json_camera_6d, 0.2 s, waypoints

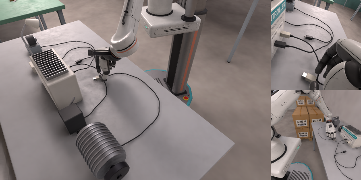R -171 -70 867, -26 73 64, -37 -68 63, 10, tips 24 45 155, 25 89 157, 9 62 105, -14 57 94, -30 55 84. Base. Camera 1457, 0 -70 -71
{"arm": {"position": [-0.171, -0.070, 0.867], "rotation": [-0.895, 0.071, -0.441, -0.366, -0.682, 0.633], "gripper": 0.010, "thumb": [0.024, 0.045, 0.155], "index": [0.025, 0.089, 0.157], "middle": [0.009, 0.062, 0.105], "ring": [-0.014, 0.057, 0.094], "little": [-0.030, 0.055, 0.084]}, "base": [0.000, 0.000, 0.000]}

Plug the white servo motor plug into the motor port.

{"arm": {"position": [-0.176, -0.069, 0.870], "rotation": [-0.877, 0.107, -0.468, -0.414, -0.663, 0.623], "gripper": 0.012, "thumb": [0.024, 0.043, 0.155], "index": [0.025, 0.090, 0.156], "middle": [0.009, 0.061, 0.106], "ring": [-0.014, 0.057, 0.093], "little": [-0.030, 0.055, 0.085]}, "base": [0.000, 0.000, 0.000]}
